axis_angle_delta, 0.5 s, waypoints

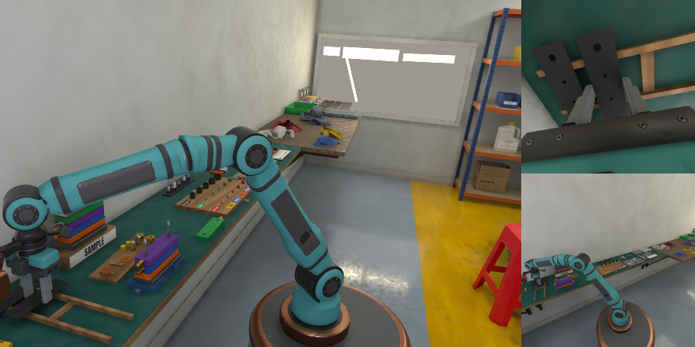R 849 371 833, 0 0 -100, -92 39 0, 43. Base. Camera 435 1218 1442, -11 -94 -32, -99 9 6

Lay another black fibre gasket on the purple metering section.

position: -6.5 -3.6 9.7; rotation: 0.06 -0.01 -1.00 0.1; gripper: 3.8
base: 0.0 0.0 0.0
